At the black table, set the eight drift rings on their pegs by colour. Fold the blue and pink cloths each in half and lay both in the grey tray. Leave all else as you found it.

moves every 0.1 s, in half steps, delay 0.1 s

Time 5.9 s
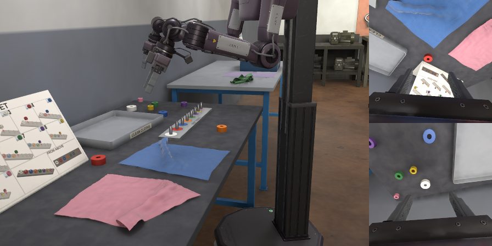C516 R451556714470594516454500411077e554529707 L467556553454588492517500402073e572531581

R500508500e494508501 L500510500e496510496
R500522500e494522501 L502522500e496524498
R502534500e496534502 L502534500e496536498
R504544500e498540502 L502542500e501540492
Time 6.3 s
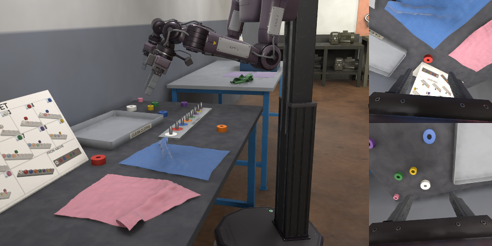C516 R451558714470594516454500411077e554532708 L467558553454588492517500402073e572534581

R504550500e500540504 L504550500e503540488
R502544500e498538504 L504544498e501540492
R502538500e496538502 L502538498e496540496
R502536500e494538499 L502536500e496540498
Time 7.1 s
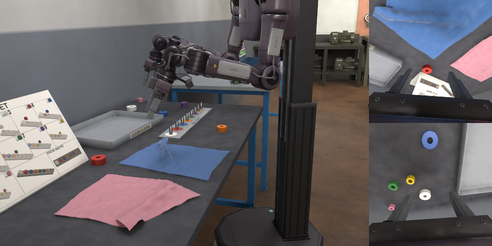C516 R451577714470594516454500411077e555550708 L467577553454588492517500402073e573552579

R502538498e496538502 L502538500e496538498
R502536500e496538500 L502536500e496538500
R502534500e496538500 L502534500e496538500
R502528500e494538497 L502528500e492538503
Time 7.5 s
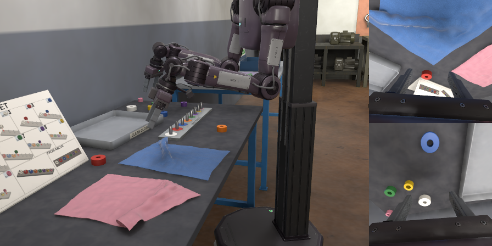C516 R451586714470594516454500411077e555559708 L467586553454588492517500402073e573561579

R502516500e492530497 L502516500e490530505
Re494512497
hold
hold
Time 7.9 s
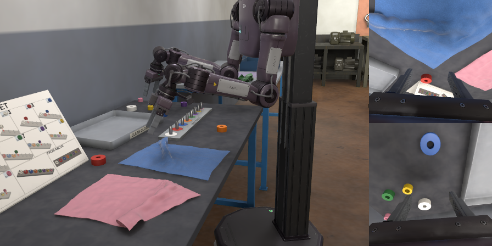C516 R451591714470594516454500411077e554565707 L467591553454588492517500402073e572567581

hold
hold
R493502507 L492502499
R483506517500498500500 L478504496
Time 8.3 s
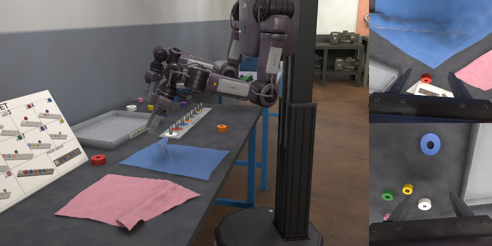C516 R451591714470594516454500411077e554565707 L467591553454588492517500402073e572567581

R465512531500496500500 L456508494
R450516544500496500500 L438514493
R437520557500494500500 L422516491
R428524564500492500500 L412518491
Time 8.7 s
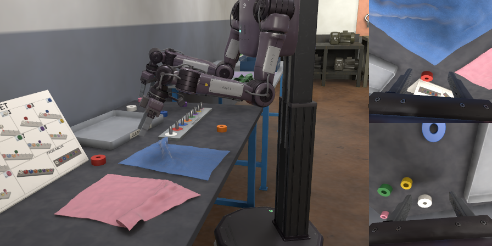C516 R443594720470594515456500410077e548562709 L457593552454589492517500402073e566565574

R431528560500494502500 L409518488
R439530555500496502500 L411518488
R452534544502496502500 L418522491
R467534533502496502500 L426526492
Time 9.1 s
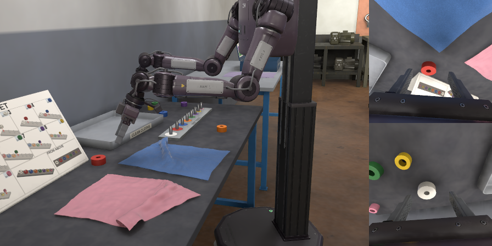C516 R428601734469594513460500408077e534555714 L437598549455589492517500402073e550557565

R482526521500498500500 L444530493
R493514509 L462530495
R500506502 L478524496
L490514499
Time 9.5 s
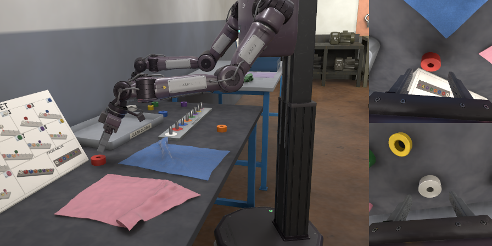C516 R422606739469594513461500408077e528550717 L424604547455589492518500402073e538548563

hold
L502500502
hold
R502498498
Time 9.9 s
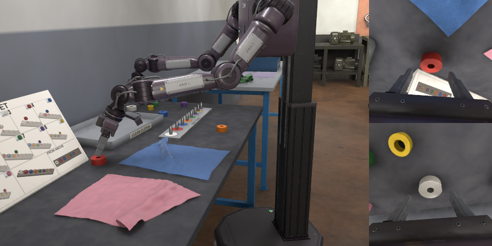C516 R422607739469594513461500408077e528550717 L422607547454588492517500402073e536547563

hold
hold
hold
R502496496
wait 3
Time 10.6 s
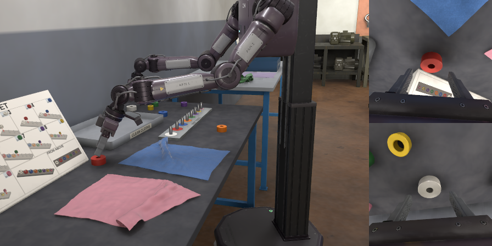C516 R422607739469594513461500408077e528550717 L422607547454588492517500402073e536547563

R504502500500500500493
R502508500
R502518500
R500524502
R500528502
